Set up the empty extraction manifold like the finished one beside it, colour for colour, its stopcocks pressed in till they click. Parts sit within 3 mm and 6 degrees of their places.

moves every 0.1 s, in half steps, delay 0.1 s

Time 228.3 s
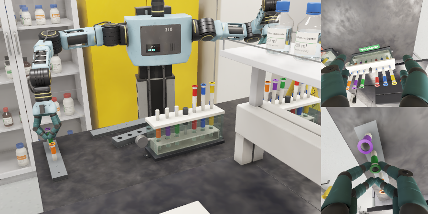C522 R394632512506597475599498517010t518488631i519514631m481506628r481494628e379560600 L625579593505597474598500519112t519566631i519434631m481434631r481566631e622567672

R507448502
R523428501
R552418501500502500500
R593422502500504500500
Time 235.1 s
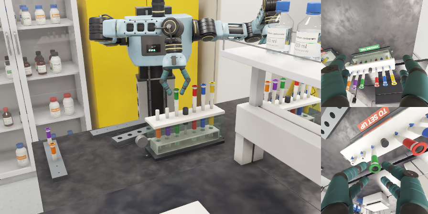C522 R514591514503596474600495493028t518478631i519522631m481521631r481479631e443543561 L625579594505597474598500519112t519566631i519434631m481434631r481566631e622567673

R484438503e497470508
R449458506500502500500e459478508
R408488508503504500500e420492507
R372518510506508500500e386512511
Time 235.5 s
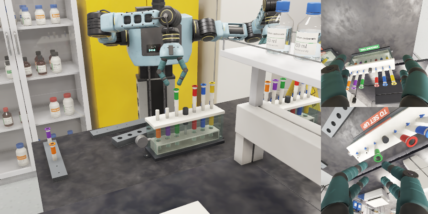C522 R510582514503596474600495493028t518478631i519522631m481521631r481479631e441539562 L626580594505597474598500519112t519566631i519434631m481434631r481566631e622567673

R352538512506508500500e376518518
R345548513506510500500
R343552515507510502500
R343554515508510500500
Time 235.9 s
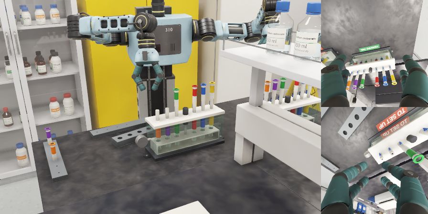C522 R487588515502597476599495488028t518478631i519522631m481521631r481479631e421541565 L625579593505597474598500518112t519566631i519434631m481434631r481566631e622567673

R342554516508510500500
R341554514508510500500e395534563
R341552514508512500500e404532567
R342552513508512500500e414528572
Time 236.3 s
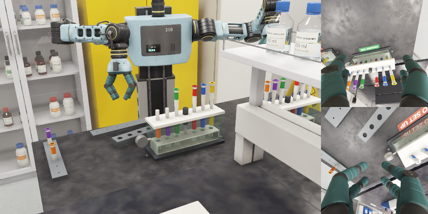C522 R461597517501598480598495483028t518478631i519522631m481521631r481479631e402547573 L625579594505597474598500519112t519566631i519434631m481434631r481566631e622567673

R343552515508512500500
R343552515507510502500
R343552515507510502500
R343552515507510502500
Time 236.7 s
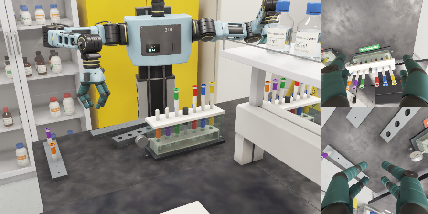C522 R436605519500599484597496476028t518478631i519522631m481521631r481479631e388552585 L625579594505597474598500519112t519566631i519434631m481434631r481566631e622567673

R343552515507510502500
R343552515506510500500
R345550513506510500500
R352548512506510500500
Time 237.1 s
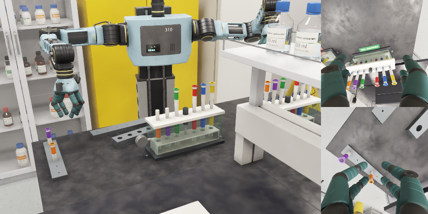C522 R410614521500599488596497471028t518478631i519522631m481521631r481479631e380556596 L625579594505597474598500519112t519566631i519434631m481434631r481566631e622567673

R366546513506508500500
R396544510
R430538509501504501500
R463526504
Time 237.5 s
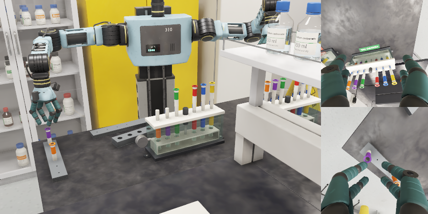C522 R390622522500600491594497467028t518478631i519522631m481521631r481479631e378559602 L625579594505597474598500519112t519566631i519434631m481434631r481566631e622567672

hold
hold
hold
hold
hold
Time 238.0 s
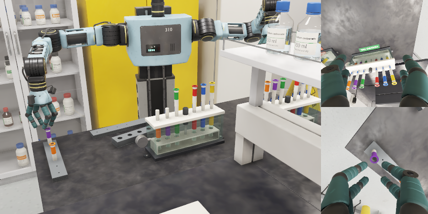C522 R386624522499600491594498466028t518478631i519522631m481521631r481479631e377559603 L625579594505597474598500519112t519566631i519434631m481434631r481566631e622567672

hold
R503498503
hold
hold
R501500501
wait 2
R500510503
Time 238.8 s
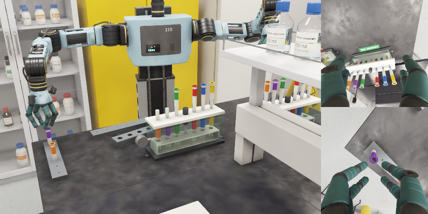C522 R387624522499600491594498466028t518478631i519522631m481521631r481479631e377559603 L625579594505597474598500519112t519566631i519434631m481434631r481566631e622567672

R500522503
R500532503
R500536503500502500500
R500536503
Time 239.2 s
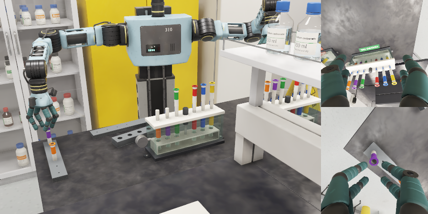C522 R387627523499600491594498466028t518478631i519522631m481521631r481479631e377560602 L625579594505597474598500519112t519566631i519434631m481434631r481566631e622567672

R500532503
R500520503500500500500
R500510503
hold
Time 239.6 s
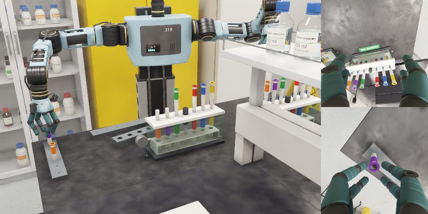C522 R387633523499600491594498465028t518478631i519522631m481521631r481479631e378560602 L625579593505597474598500519112t519566631i519434631m481434631r481566631e622567672

hold
hold
Rt500511500i500488500m500489500r500510500
Rt500504499i500495499m500495499r500504499
Rt500504500i500496500m500497500r500503500
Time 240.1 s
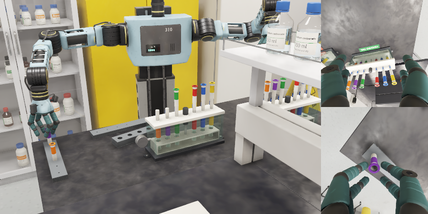C522 R387633523499600491594498466019t518483632i519518631m481518631r481482631e378560602 L625579594505597474598500519112t519566631i519434631m481434631r481566631e622567672

Rt500505500i500495500m500496500r500504500
Rt500505500i500496500
Rt500505500i500495500
Rt500503499i500497499m500499500r500501500
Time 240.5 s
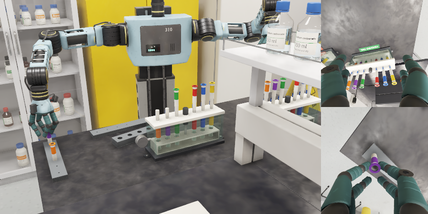C522 R387633523499600491594498466012t518487632i519515632m481513631r481487631e378560602 L625579594505597474598500519112t519566631i519434631m481434631r481566631e622567672

Rt500507497i500489496m500493497r500507497
Rt500512495i500482492m500486494r500514494
Rt500513494i500479490m500483492r500517492
R501490501m500488494r500512494
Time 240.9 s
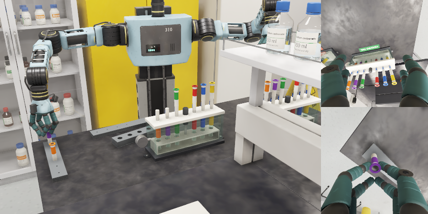C522 R387633523499600491594498465010t518488631i519514631m481506628r481494628e378560602 L625579594505597474598500519112t519566631i519434631m481434631r481566631e622567672

R501474501t500514494i500478490m500489494r500511494
R511454501
R528438499i500479490
R561432493
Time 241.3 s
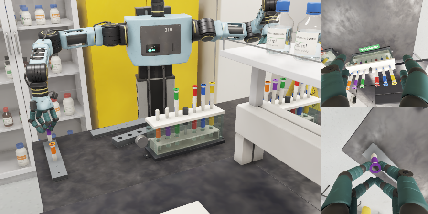C522 R388629523499600491594498465009t518488631i519514631m481506628r481494628e378560602 L625579594505597474598500519112t519566631i519434631m481434631r481566631e622567672

R598436489e511482471 Le501500499
R628442487500502500500
R642446485
R648448485
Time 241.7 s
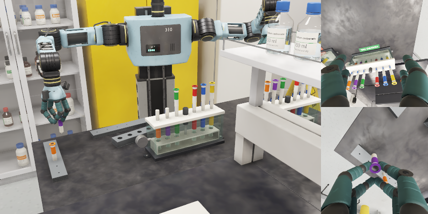C522 R404618521499600491594498465009t518488631i519514631m481506628r481494628e379558599 L625579594505597474598500519112t519566631i519434631m481434631r481566631e622567672

R651448485501502499500
R649448486501502499500
R649450486e559472425
R649450486499502499500e568466426
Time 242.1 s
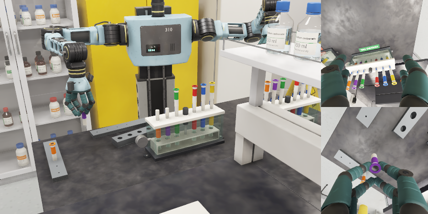C522 R428610518498600491593499464009t518488631i519514631m481506628r481494628e386554588 L625579594505597474598500519112t519566631i519434631m481434631r481566631e622567672

R651450485
R650448484499502499500
R650448484
R648450485501504499500
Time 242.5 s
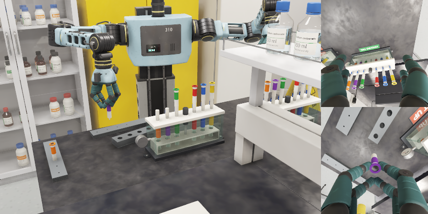C522 R453602515498600491593499463009t518488631i519514631m481506628r481494628e398549576 L625579594505597474598500519112t519566631i519434631m481434631r481566631e622567672

R649450486
R649450486e624470450
R649448486499502499500
R644450486
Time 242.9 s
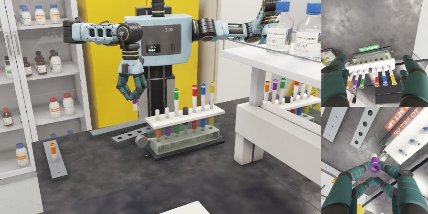C522 R478594512498600492592499461009t518488631i519514631m481506628r481494628e416545565 L625579593505597474598500519112t519566631i519434631m481434631r481566631e622567673

R637454487
R615468490
R585486493
R553498496
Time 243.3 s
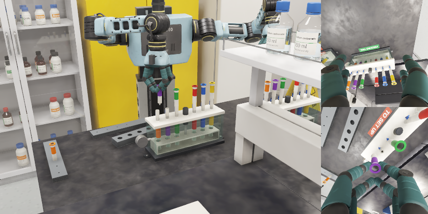C522 R500587510498600492592499460009t518488631i519514631m481506628r481494628e438541561 L625580594505597474598500519112t519566631i519434631m481434631r481566631e622567673

hold
hold
hold
R499500501499502499500
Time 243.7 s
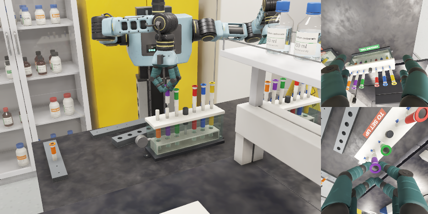C522 R504587510498600492592498461009t518488631i519514631m481506628r481494628e445542561 L625579594505597474598500519112t519566631i519434631m481434631r481566631e622567673

hold
hold
Rt500513495i500478490
hold
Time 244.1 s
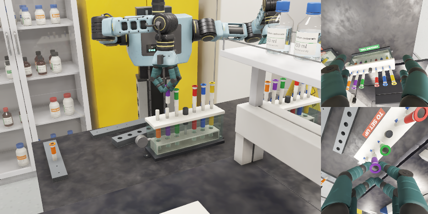C522 R505587510498600491592498460009t518488631i519514631m481506628r481494628e445542561 L625579594505597474598500519112t519566631i519434631m481434631r481566631e622567673

hold
R494500503
R491500502
hold
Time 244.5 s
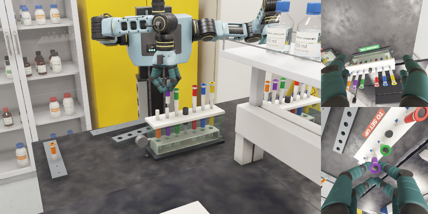C522 R504587510498600491592498460009t518488631i519514631m481506628r481494628e445542561 L625579594505597474598500519112t519566631i519434631m481434631r481566631e622567673

hold
hold
hold
R497504503t500515493i500475487m500486493r500514493
R497510503499500499500t500517492i500472485m500483491r500517491
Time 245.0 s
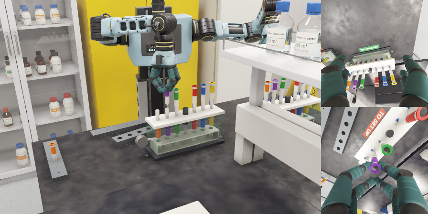C522 R504587510499600491592498460009t518488631i519514631m481506628r481494628e444542561 L625579594505597474598500519112t519566631i519434631m481434631r481566631e622567673

R497518503t500518492i500471484m500483490r500517490
R497524503m500482490r500518490e494504500
R497526503r500517490
R497524503
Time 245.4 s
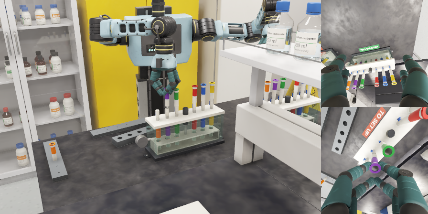C522 R504591510499600491592497460009t518488631i519514631m481505628r481495628e443543561 L625579594505597474598500519112t519566631i519434631m481434631r481566631e622567673

R497520503t500517492i500472485m500483490
R496522501
hold
hold
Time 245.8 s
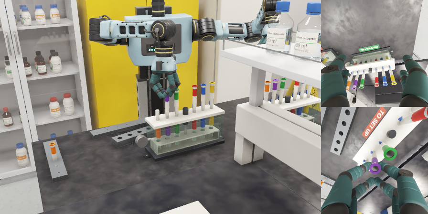C522 R504593510499600491591497460009t518489631i519514631m481505628r481495628e443544561 L625579594505597474598500519112t519566631i519434631m481434631r481566631e622567673

R497506500t500518492i500471484m500482489r500518489
R497498500i500470483m500481489r500519489
hold
hold
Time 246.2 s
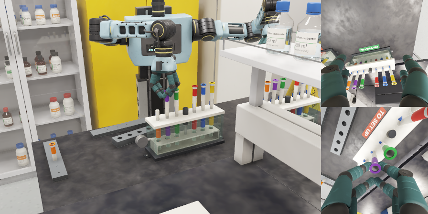C522 R504593510500600491591497460009t518489631i519513631m481505628r481495628e443544561 L625580594505597474598500519112t519566631i519434631m481434631r481566631e622567672

hold
Ri500471484m500482490r500518490
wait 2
Rt500509497i500485494m500491496r500509496
Rt500499500i500499500m500500499r500500499
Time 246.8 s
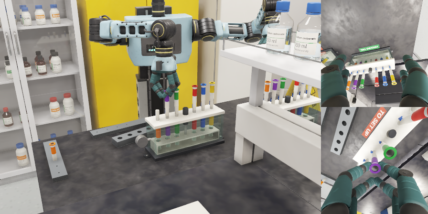C522 R504592510499600491591497460011t518487631i519515631m481506629r481493628e443543561 L625579594505597474598500519112t519566631i519434631m481434631r481566631e622567673

Rt500498500i500502500m500502500r500498500
Rt500496500i500504500m500504500r500496500
Rt500491500i500509500m500510501r500490501
Rt500491500i500509500m500511502r500489502
Rt500494500i500504500m500511502r500490502
Rr500493502
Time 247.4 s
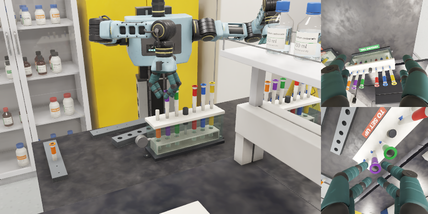C522 R504593510499600491592497460028t518479631i519523632m481515630r481484630e443544561 L625579594505597474598500519112t519566631i519434631m481434631r481566631e622567673

Rm500505501
Rt500501500
Rr500498500
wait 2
R497480503
R497460503
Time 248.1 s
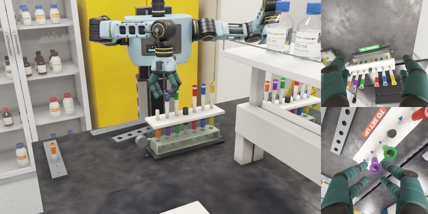C522 R504593510499600491591497460028t518479631i519522631m481521631r481478631e443543561 L625579594505597474598500519112t519566631i519434631m481434631r481566631e622567673

R493440501
R480436499499498501500
R442464493
R400500485496498501500e420500504
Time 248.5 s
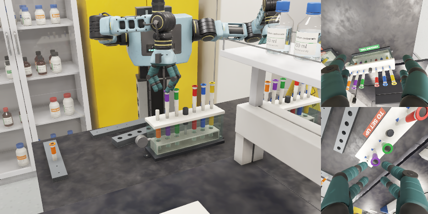C522 R503585510499600491592497460027t518479631i519522631m481521631r481478631e443541561 L625579594505597474598500519112t519566631i519434631m481434631r481566631e622567673

R366534480494498503500e392512509
R350550477494498503500e385520515
R345558478494498503500e387526521
R345560478494498503500e392530527
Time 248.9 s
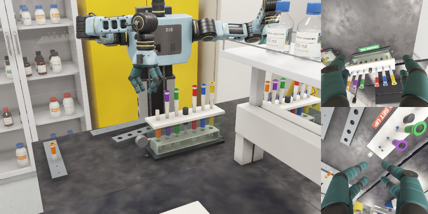C522 R485587506498599488592497461027t518479631i519522631m481521631r481478631e428541563 L625579594505597474598500519112t519566631i519434631m481434631r481566631e622567672

R345560478493498504500e401528533
R345560478493498504500
R345560478493496504500
R343560478493496504500
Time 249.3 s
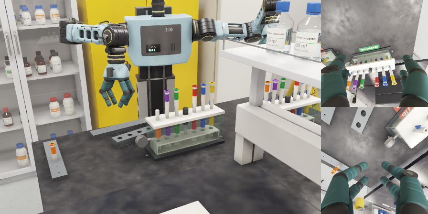C522 R460597502497599484593497463027t518479631i519522631m481521631r481478631e410546568 L625579594505597474598500519112t519566631i519434631m481434631r481566631e622567673

R344560476491498505500
R344560479493498507500
R345560478493498507500e454522536
R345560478493498504500
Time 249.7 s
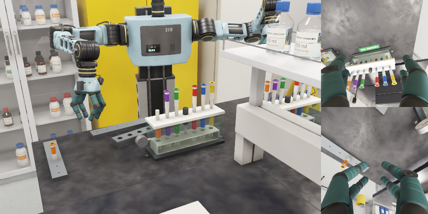C522 R434607497495598480593497464027t518479631i519522631m481521631r481478631e398552575 L625579594505597474598500519112t519566631i519434631m481434631r481566631e622567673

R352558480493498504500
R364556480
R396550486494498503500
R431542489
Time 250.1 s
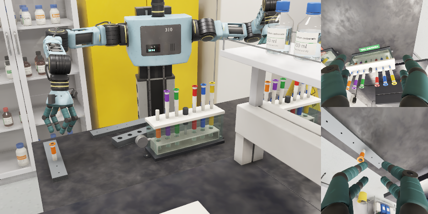C522 R410617493494597476594498466027t518479631i519522631m481521631r481478631e393556579 L625579594505597474598500519112t519566631i519434631m481434631r481566631e622567673

R463528495
hold
hold
hold
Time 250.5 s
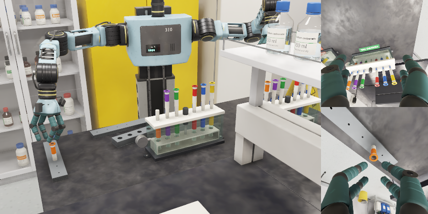C522 R401623491494597475594497467027t518479631i519522631m481521631r481478631e392558580 L625579593505597474598500519112t519566631i519434631m481434631r481566631e622567673

hold
hold
hold
R501498501
hold
R503498503
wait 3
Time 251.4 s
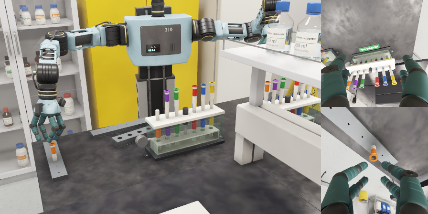C522 R402623492493597475594498466027t518479631i519522631m481521631r481478631e392558580 L625579594505597474598500519112t519566631i519434631m481434631r481566631e622567672

R499512501
R498524504500502500500
R498536504
R498540504
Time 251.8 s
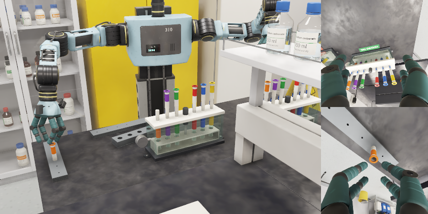C522 R402625492493597475594498466027t518479631i519522631m481521631r481478631e392559580 L625579594505597474598500519112t519566631i519434631m481434631r481566631e622567672

R500538503
R500532503
R500522503
hold
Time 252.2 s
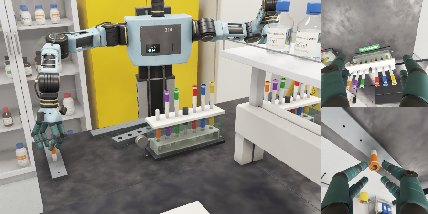C522 R401631492493597475594498465027t518479631i519522631m481521631r481478631e393561579 L625579594505597474598500519112t519566631i519434631m481434631r481566631e622567672

hold
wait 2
Rt500511500i500488500m500489500r500511500
Rt500504499i500494498m500495499r500505499
Rt500504500i500495500m500496500r500503500
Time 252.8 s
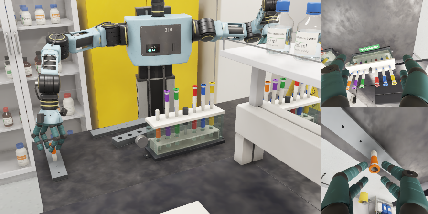C522 R401632492493597475594498466024t518480631i519521632m481520631r481480631e393561579 L625579594505597474598500519112t519566631i519434631m481434631r481566631e622567673

Rt500505500i500495500m500495500r500505500
Rt500505500m500496500r500504500
Rm500496500
Rt500503499i500495498m500497499r500502499
